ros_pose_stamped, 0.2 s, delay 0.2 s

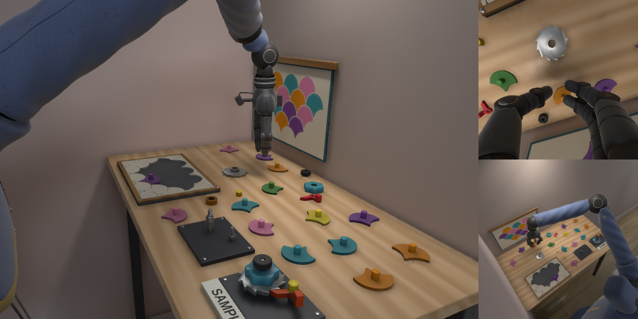R 841 1 80, 4 1 -100, 47 88 3, 19, tips 0 -22 177, 15 20 178, -15 20 178. Base. Camera 224 -878 395, 49 81 -32, 86 -51 2
pose: {position: {x: 0.8413, y: 0.0006, z: 0.0805}, orientation: {x: 0.245, y: 0.969, z: 0.010, w: 0.020}}
gripper: {position: 0.0192}
thumb: {thumb_x: 0.0000, thumb_y: -0.0217, thumb_z: 0.1766}
index: {index_x: 0.0152, index_y: 0.0203, index_z: 0.1785}
middle: {middle_x: -0.0152, middle_y: 0.0197, middle_z: 0.1782}
base: {forward: 0.0000, left: 0.0000, turn_left: 0.000}

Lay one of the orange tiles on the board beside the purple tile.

pose: {position: {x: 0.8961, y: -0.0096, z: 0.0626}, orientation: {x: 0.265, y: 0.964, z: 0.012, w: 0.031}}
gripper: {position: 0.0194}
thumb: {thumb_x: 0.0000, thumb_y: -0.0218, thumb_z: 0.1766}
index: {index_x: 0.0152, index_y: 0.0208, index_z: 0.1784}
middle: {middle_x: -0.0152, middle_y: 0.0194, middle_z: 0.1783}
